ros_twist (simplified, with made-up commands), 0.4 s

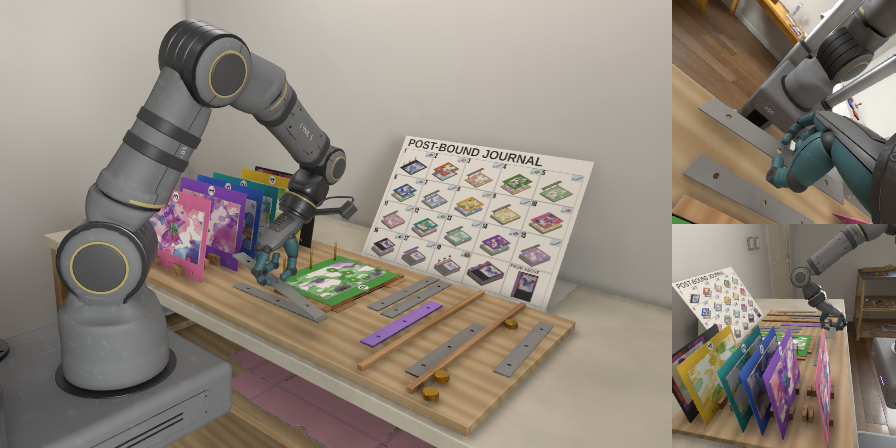R 325 -23 902, 0 -1 -100, -99 13 0, 7, tips 14 24 91, 16 56 91, 4 33 56. Base. Camera -280 -631 1254, 75 60 -28, 64 -77 5

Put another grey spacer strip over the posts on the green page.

twist: {linear: {x: 0.115, y: 0.025, z: 0.016}, angular: {x: -0.11, y: 0.09, z: -0.88}}
gripper: {position: 0.000}
thumb: {thumb_x: 0.000, thumb_y: 0.000, thumb_z: 0.000}
index: {index_x: 0.000, index_y: 0.000, index_z: 0.000}
middle: {middle_x: 0.000, middle_y: 0.000, middle_z: 0.000}
cmd_vel: {linear: {x: 0.000, y: 0.000}, angular: {z: 0.000}}
